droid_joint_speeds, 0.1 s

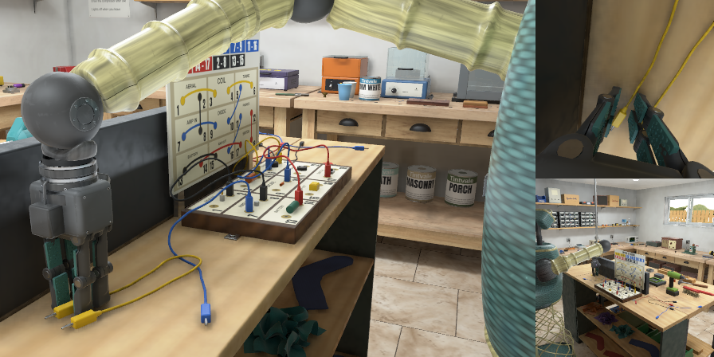R joints 108 -10 70 87 -70 -69 169, 587 354 898, 0 0 -100, -98 -19 0, 24. Torso joints 605. Base. Camera 52 684 1219, 57 -77 -27, -80 -60 2

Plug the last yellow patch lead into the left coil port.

[0.00, 0.00, 0.00, 0.00, 0.00, 0.00, 0.00, 0.92, 0.000, 0.000, 0.000, 0.00]
